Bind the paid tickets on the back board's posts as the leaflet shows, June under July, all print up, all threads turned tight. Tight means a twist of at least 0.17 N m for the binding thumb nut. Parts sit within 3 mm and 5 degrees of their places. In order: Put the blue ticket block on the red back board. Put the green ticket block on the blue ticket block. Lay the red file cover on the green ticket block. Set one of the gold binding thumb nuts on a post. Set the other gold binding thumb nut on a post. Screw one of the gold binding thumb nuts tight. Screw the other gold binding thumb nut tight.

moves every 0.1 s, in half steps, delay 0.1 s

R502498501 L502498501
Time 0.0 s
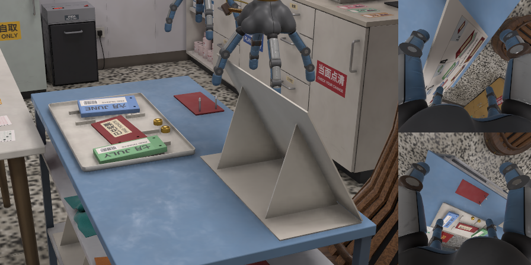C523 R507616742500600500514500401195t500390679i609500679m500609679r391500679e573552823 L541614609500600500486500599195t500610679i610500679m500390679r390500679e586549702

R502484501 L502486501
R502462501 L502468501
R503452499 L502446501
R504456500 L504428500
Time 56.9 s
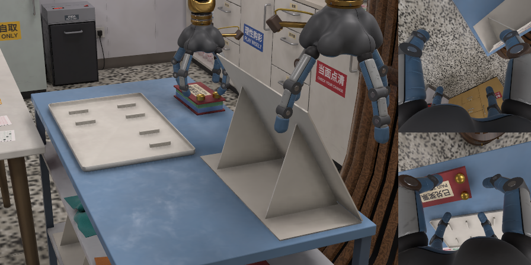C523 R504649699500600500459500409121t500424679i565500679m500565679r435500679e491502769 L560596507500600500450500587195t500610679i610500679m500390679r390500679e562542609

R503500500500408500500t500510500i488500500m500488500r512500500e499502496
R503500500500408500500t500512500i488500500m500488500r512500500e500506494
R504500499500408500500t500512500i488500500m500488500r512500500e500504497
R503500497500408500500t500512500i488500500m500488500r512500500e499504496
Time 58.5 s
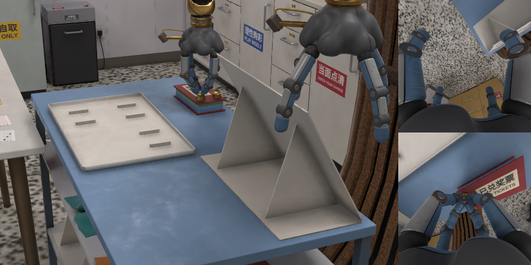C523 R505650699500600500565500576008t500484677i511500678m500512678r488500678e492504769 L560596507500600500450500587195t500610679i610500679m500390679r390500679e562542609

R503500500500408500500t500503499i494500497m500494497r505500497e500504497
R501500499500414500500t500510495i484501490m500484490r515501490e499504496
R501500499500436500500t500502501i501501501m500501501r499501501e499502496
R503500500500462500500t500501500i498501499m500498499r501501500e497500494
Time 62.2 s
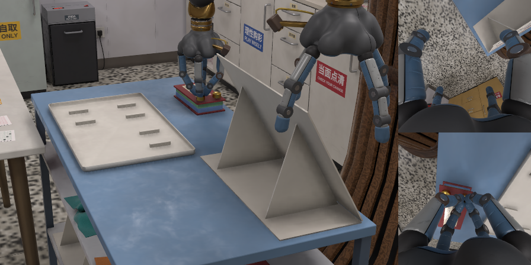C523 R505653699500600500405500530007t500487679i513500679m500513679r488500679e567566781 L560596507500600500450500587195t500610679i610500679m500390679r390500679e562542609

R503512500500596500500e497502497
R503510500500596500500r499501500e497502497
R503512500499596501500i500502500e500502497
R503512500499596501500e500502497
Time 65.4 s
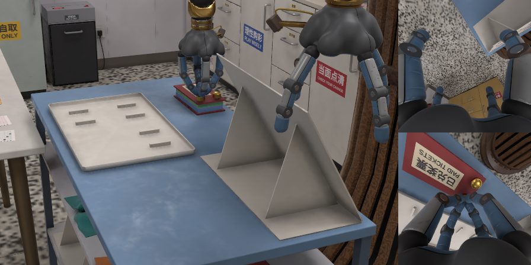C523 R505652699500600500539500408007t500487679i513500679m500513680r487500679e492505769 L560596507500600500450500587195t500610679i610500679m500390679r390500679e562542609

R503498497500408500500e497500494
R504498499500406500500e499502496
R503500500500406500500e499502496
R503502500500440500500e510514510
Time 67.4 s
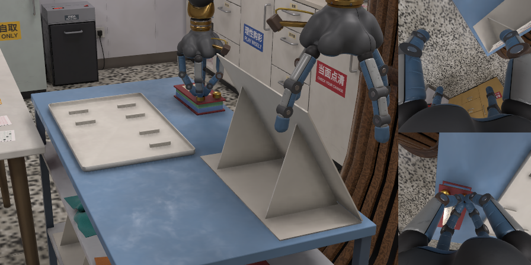C523 R504653699500600499404501530007t500487679i512500679m500514679r487501679e567565782 L560596507500600500450500587195t500610679i610500679m500390679r390500679e562542609

R504508499501594501500r500496501e503506492
R504508499500594500500e497504494
R504508499500594500500i501500501e496502496
R504508499500594500500e496502496
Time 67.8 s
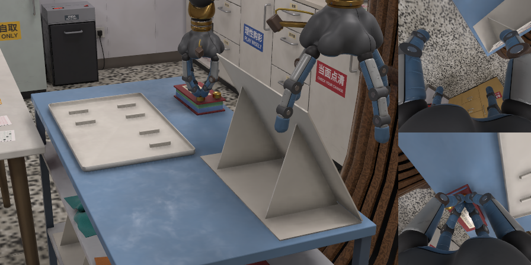C523 R505653699500600500447500585007t500487679i513500679m500513679r488500679e567566781 L560596507500600500450500587195t500610679i610500679m500390679r390500679e562542609

R503508500500594500500e499502496
R503508500500594500500e499502496
R504508499500594500500e497502497
R504508499500566500500e497502497
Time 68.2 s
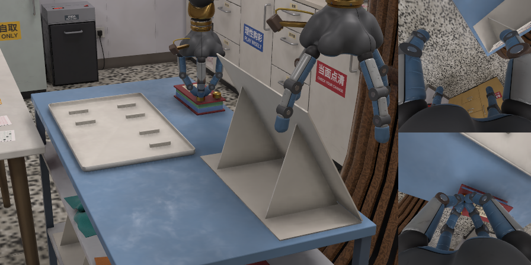C523 R505653699500600500515500599007t500487679i513500679m500513679r488500679e567566781 L560596507500600500450500587195t500610679i610500679m500390679r390500679e562542609

R503508500501528501500r499496501e499502496
Re499502496
Rr498496501
hold
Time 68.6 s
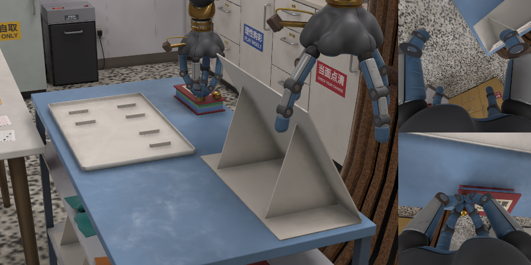C523 R505653699500600500527500596007t500487679i513500679m500513679r488500679e567566781 L560596507500600500450500587195t500610679i610500679m500390679r390500679e562542609

R501502499500466500500
R503494500500420500500
R503492500500394500500r499499500
R503494500499388499500r500502500e395428537
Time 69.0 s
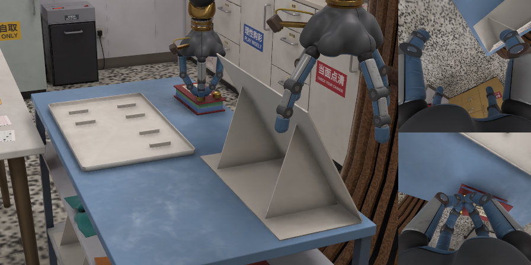C523 R505652699500600501478499597007t500486679i514500680m500513679r487498679e555558787 L560596507500600500450500587195t500610679i610500679m500390679r390500679e562542609

R503498500499388499500
R503498500497388500500e392420515
R504496499497388500500i499500500
R501496499499388499500i499500499r501500499
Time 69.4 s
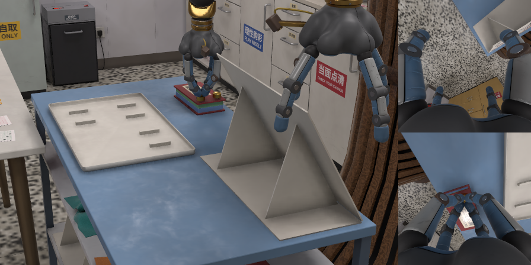C523 R505652699499600500412499547007t500487679i514500680m500513679r487500680e533541791 L560596507500600500450500587195t500610679i610500679m500390679r390500679e562542609

R501498499499388499500e396418478
R501498501500388500500
R501498501500390500500
R503498500500390497500e405418444
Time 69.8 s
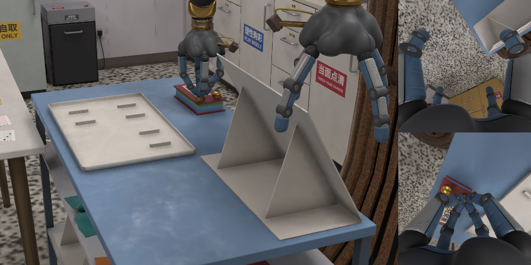C523 R505652699499600500407499464007t500487679i513500679m500513679r487500679e512524786 L560596507500600500450500587195t500610679i610500679m500390679r390500679e562542609

R503498500500388497500
R501496499500388500500e415420423
R501496499500394500500
R503498500500402500500e460460450
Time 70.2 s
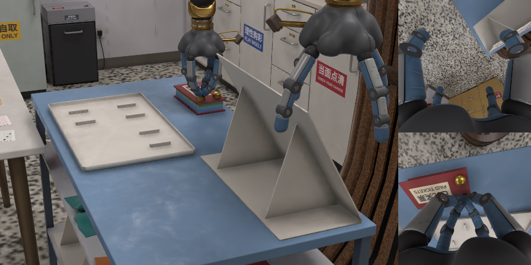C523 R505652699500600500465500406007t500487679i513500679m500513679r487500679e493507771 L560596507500600500450500587195t500610679i610500679m500390679r390500679e562542609

R503498500500408497500e488490481
R504498502501408499500e497500494
R503498500500408500500e497500494
R504498499500408500500e497500494
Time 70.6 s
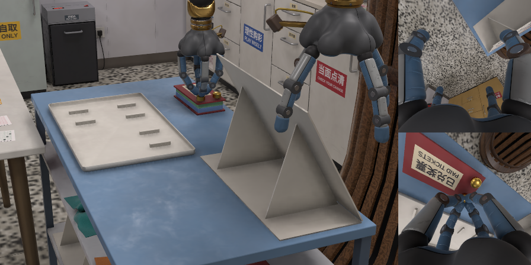C523 R505652699500600500535500406007t500487679i513500679m500513679r487500679e492505769 L560596507500600500450500587195t500610679i610500679m500390679r390500679e562542609

R501498499500408500500e497502494
R501498499500406500500e499502496
R504500499500406500500e499502496
R504500499500428500500e506510503
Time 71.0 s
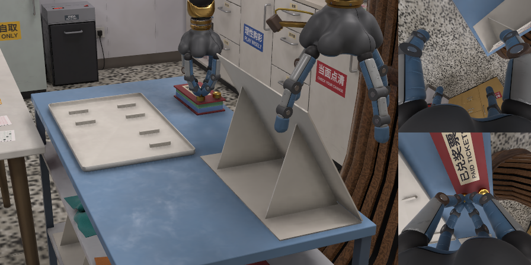C523 R505652699501600500588500453007t500487679i513500679m500513679r487500679e492505769 L560596507500600500450500587195t500610679i610500679m500390679r390500679e562542609

R503506500500504500500
R503512500499576501500e562572562
R504508502500608503500e581586570
R504506502501614501500m499500500e587588558
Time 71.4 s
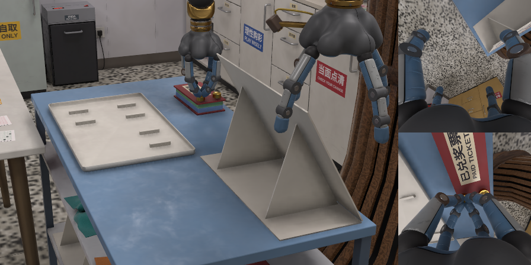C523 R505653699500600500565500424006t500487679i513499679m501513679r487500679e504517780 L560596507500600500450500587195t500610679i610500679m500390679r390500679e562542609

R503506500500614500500
R503506500500614500500
R503506500501614501500
R503506500501612501500
